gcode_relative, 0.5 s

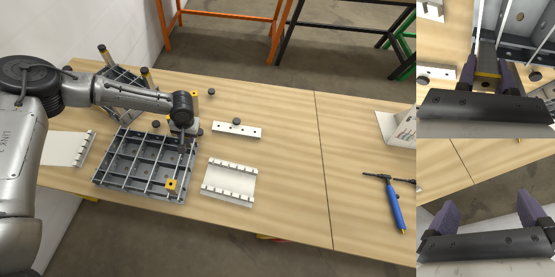R 480 -450 310, 0 0 -100, 0 -100 0, 94. L 509 235 118, 0 0 -100, -20 98 0, 32. Base. Head 23 60. Camera 221 26 709, 46 19 -87, 39 -92 0

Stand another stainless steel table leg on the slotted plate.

T2 G91 G1 X-0.1 Y0.0 Z-1.0 A0.0 B0.0 C0.0 S51.7
